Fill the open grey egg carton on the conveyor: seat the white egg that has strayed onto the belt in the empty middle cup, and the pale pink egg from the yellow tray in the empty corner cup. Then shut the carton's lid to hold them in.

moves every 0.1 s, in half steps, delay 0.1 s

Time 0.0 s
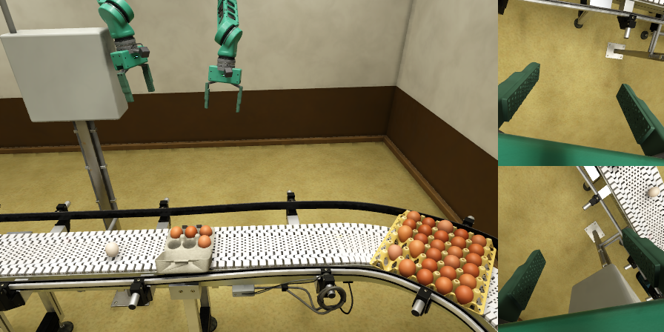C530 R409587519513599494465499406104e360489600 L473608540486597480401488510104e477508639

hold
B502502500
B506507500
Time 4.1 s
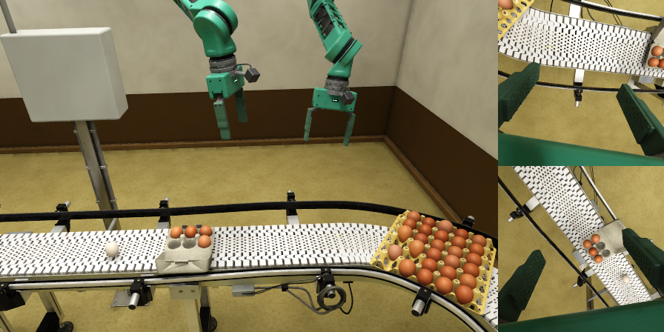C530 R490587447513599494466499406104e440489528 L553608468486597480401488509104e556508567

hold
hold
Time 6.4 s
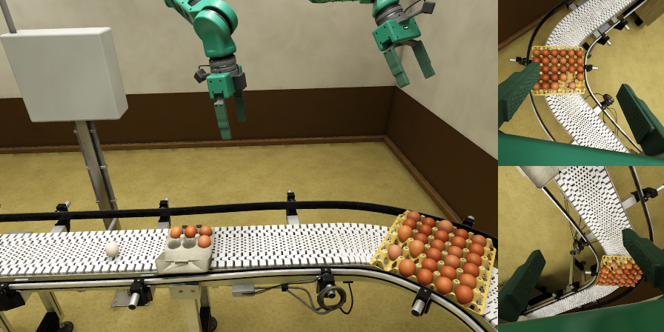C530 R489586447513599495522502598104e439496530 L600558448538579452421500438104e545506568

R500502500485386507500
R502498498485388507500 L500500500
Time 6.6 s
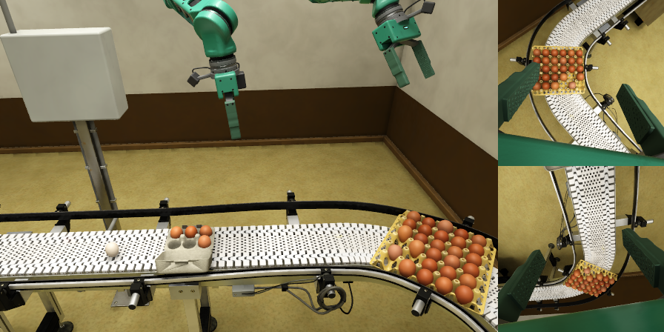C530 R489587447513599495481508598104e438497530 L600558448538579452421500439104e546506568

R500500500487392506500
R500500500488410504500
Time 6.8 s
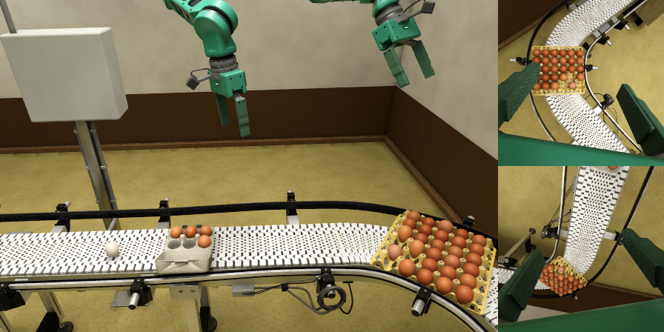C530 R490587447513599494444512582104e438498531 L600558448538579452421500439104e546506568

R498500500490434504460
R486498502493464505460
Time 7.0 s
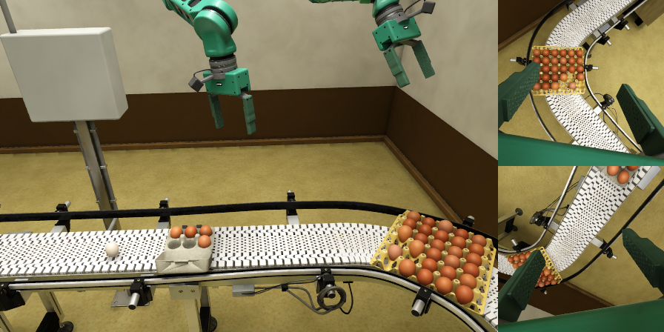C530 R490587447513599494422514561104e438499531 L600558448538579452421500439104e545506568

R470496501495488505460
R441494500493502507500
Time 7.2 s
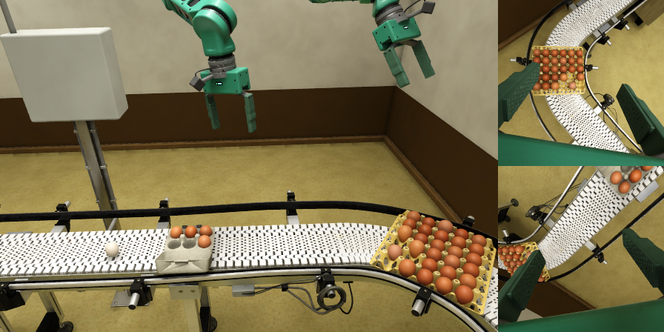C530 R488586447512599493416513553103e438499532 L600558448538579452421500439104e545506568

R415490498490504512460
R396488499486504514466
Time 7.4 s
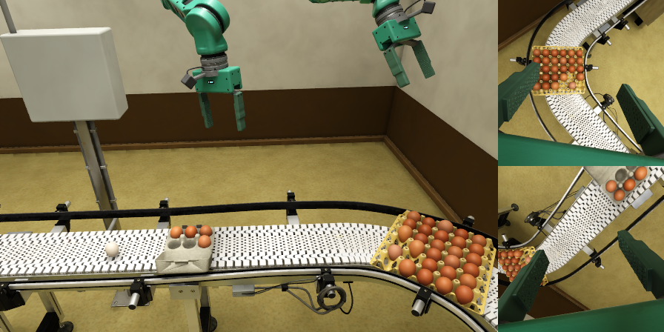C530 R481586447509599490416513553088e437499535 L600558448537579452421500439104e545506568

R388488497484504515500
R384488497485504517500e498504559 Le500500498
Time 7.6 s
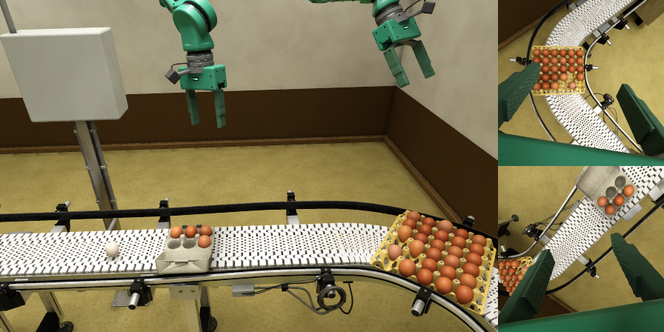C530 R470584447504599485416511554070e435497540 L600558448537579452421500439104e545506568

R384486497485504517500e504516558 Le500500498
R380486498485504517500e512520559 Le500498500
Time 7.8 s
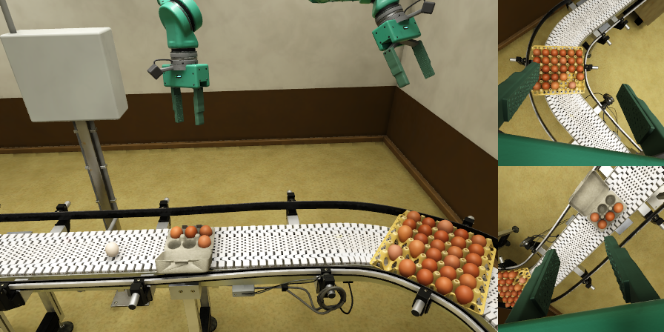C530 R458583446498598480416509554058e435497546 L600558448537579452421500439104e545506568

R380486500485504517500e520512549
R384484497485504519500e528508544 Le500502500
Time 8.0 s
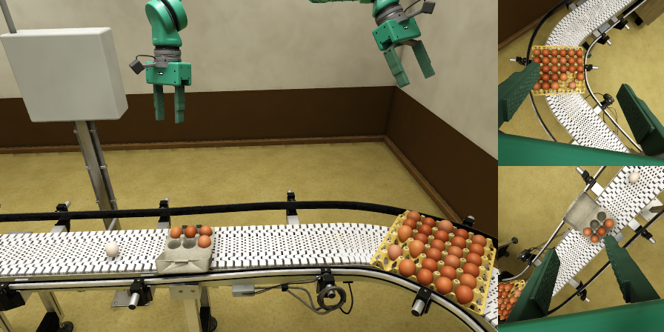C530 R445581446493596475417508555058e436499552 L600558448537579452421500439104e545506568

R382486499485504519500e535508537 Le500498500
R382484498483504517500
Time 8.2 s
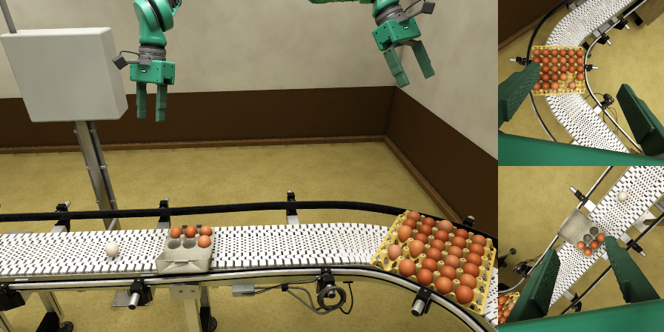C530 R433580446486594470417506555058e439500557 L600558448537579452421500439104e545506568

R382486498485504517500
R382484498485504519500
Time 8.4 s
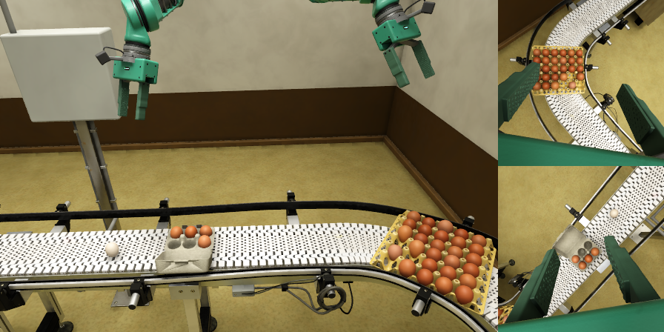C530 R421578446481592465417505556058e443500560 L600558448537579452421500439104e545506568

R382482498485504519500
R391484500485504517500
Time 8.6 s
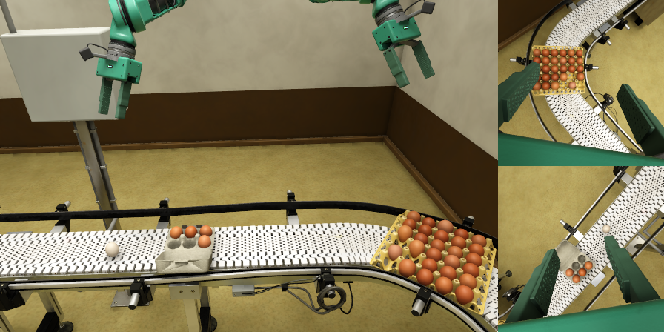C530 R409576446475588460418502557058e448500560 L600558448537579452421500439104e545506568

R400486498486504514500
R427490498489504510500
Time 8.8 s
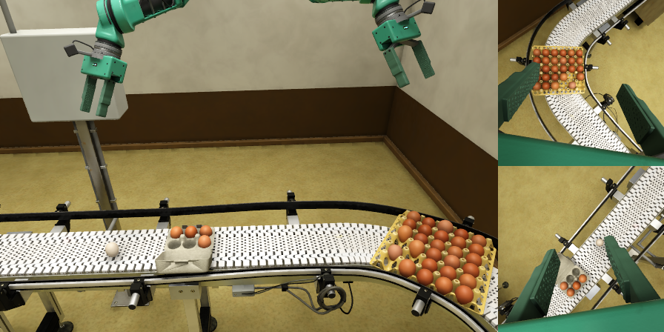C530 R398575446470585456418501558058e453501559 L600558448537579452421500439104e545506568

R453492498493502507500
R478496500
